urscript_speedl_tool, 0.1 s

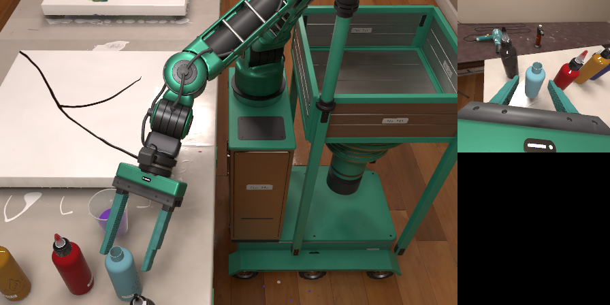R -187 749 420, -30 62 -72, -92 0 39, 79. Camera 856, 1 74 68, 100 -1 0

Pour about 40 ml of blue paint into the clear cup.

speedl(in_tool([0.000, -0.007, 0.116, 0.00, 0.00, 0.00]), a=5)
rq_move(108)
